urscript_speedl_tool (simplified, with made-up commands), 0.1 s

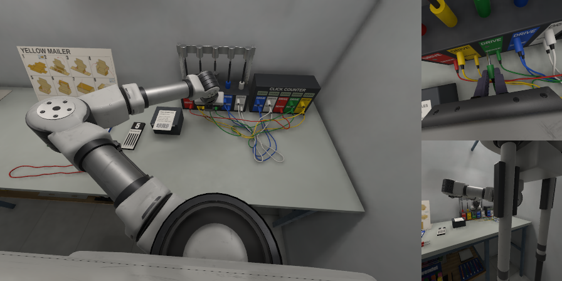R -1 498 552, 4 86 50, 100 -1 -7, 13. Base. Head 4 54. Camera 584, 0 81 59, 100 0 0

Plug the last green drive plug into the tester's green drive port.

speedl(in_tool([0.000, 0.000, 0.000, 0.00, 0.00, 0.00]), a=5)
rq_move(255)
set_base([0.000, 0.000, 0.00])
set_head([0.00, 0.00])
